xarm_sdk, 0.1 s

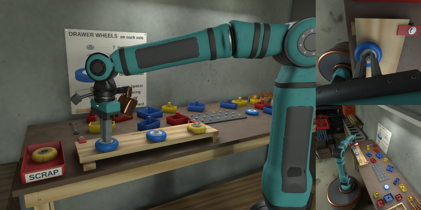R 436 415 79, 0 0 -100, 100 8 0, 12. Base. Camera -185 670 345, 78 -58 -24, -59 -80 1
arm.set_servo_cartesian([436.0, 415.4, 79.1, 180.0, -0.1, 94.7])
arm.set_gripper_position(93)
base.move(0.0, 0.0, 0.0)

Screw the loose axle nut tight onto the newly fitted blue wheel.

arm.set_servo_cartesian([436.3, 415.1, 79.7, 180.0, -0.1, 92.1])
arm.set_gripper_position(209)
base.move(0.0, -0.1, 0.0)
